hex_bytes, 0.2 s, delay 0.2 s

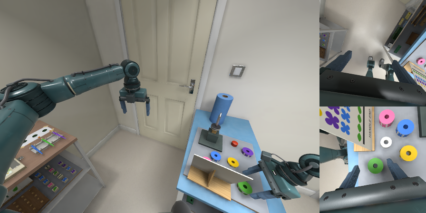R 368 497 192, -45 88 13, 29 0 96, 75. L -117 312 431, 0 100 0, 99 0 -16, 110. Base. Camera 568, 0 55 84, 100 0 0

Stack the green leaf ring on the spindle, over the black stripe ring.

7A680B8AA8008008006A8800800800800800800000800800800
